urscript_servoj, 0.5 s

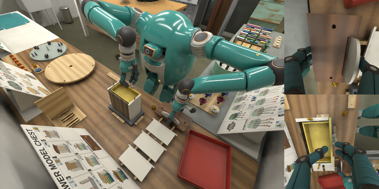R joints 121 31 -83 91 -69 84 83, 404 63 204, 1 0 -100, -100 -2 -1, 18, tips 0 -18 146, 12 17 147, -12 17 147. L joints 78 95 -83 138 -97 68 63, 304 305 31, 1 -1 -100, 100 0 1, 99, tips 0 60 146, 12 -56 147, -12 -56 147. Torso joints 468. Base. Camera 728 418 668, -50 -42 -76, -66 75 1
servoj([2.1183, 0.5412, -1.4412, 1.5901, -1.2053, 1.4732, 1.4490]) # right
rq_move(220) # right
set_thumb([0.000, -0.018, 0.146]) # right
set_index([0.012, 0.017, 0.147]) # right
set_middle([-0.012, 0.017, 0.147]) # right
servoj([1.3649, 1.6561, -1.4437, 2.4152, -1.7004, 1.1832, 1.1000]) # left
rq_move(56) # left
set_thumb([0.000, 0.060, 0.146]) # left
set_index([0.012, -0.056, 0.147]) # left
set_middle([-0.012, -0.056, 0.147]) # left
set_torso([0.468])
set_base([0.000, 0.000, 0.0000])

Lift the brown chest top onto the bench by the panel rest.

servoj([2.0817, 0.5301, -1.4651, 1.6033, -1.2344, 1.4362, 1.4697]) # right
rq_move(232) # right
set_thumb([0.000, -0.013, 0.146]) # right
set_index([0.012, 0.012, 0.147]) # right
set_middle([-0.012, 0.012, 0.147]) # right
servoj([1.3666, 1.6578, -1.4419, 2.4167, -1.6974, 1.1852, 1.1001]) # left
rq_move(46) # left
set_thumb([0.000, 0.064, 0.146]) # left
set_index([0.012, -0.059, 0.147]) # left
set_middle([-0.012, -0.059, 0.147]) # left
